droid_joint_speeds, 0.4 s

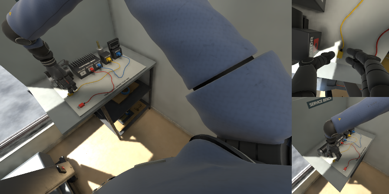R joints 116 -9 -125 82 -53 32 -35, 759 236 65, -4 1 -100, -78 -62 2, 32, tips 0 -28 177, 15 27 178, -15 27 178. Torso joints 589. Base. Camera 126 -30 597, 57 -24 -79, -38 -92 0

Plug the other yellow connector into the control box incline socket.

[-0.08, -0.01, -0.03, -0.01, 0.03, -0.08, 0.00, 0.79, 0.000, 0.000, 0.000, 0.000, 0.000, 0.000, 0.000, 0.000, 0.000, 0.000, 0.000, 0.000, 0.000]
